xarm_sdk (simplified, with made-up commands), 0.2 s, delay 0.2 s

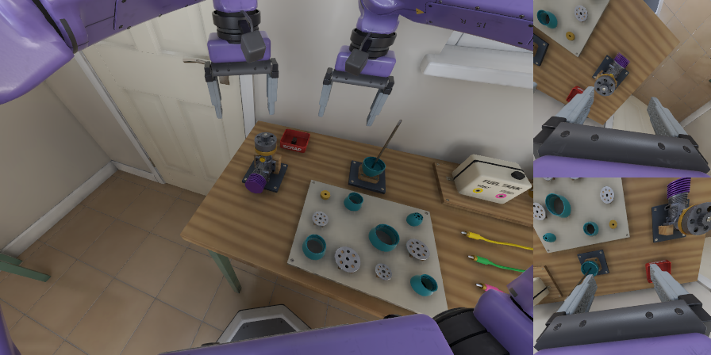R 493 -233 211, 0 0 -100, 46 89 0, 94. L 492 -10 241, 0 0 -100, -1 100 0, 94. Base. Head -7 50. Camera 127 -9 454, 64 -8 -77, -12 -99 0
right.set_servo_cartesian([493.2, -232.8, 210.7, -179.9, 0.0, 152.8])
right.set_gripper_position(850)
left.set_servo_cartesian([491.7, -10.4, 241.4, -179.9, 0.0, -179.7])
left.set_gripper_position(850)
base.move(0.0, 0.0, 0.0)
head.move(-6.9, 50.0)

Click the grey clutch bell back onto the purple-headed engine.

finish()
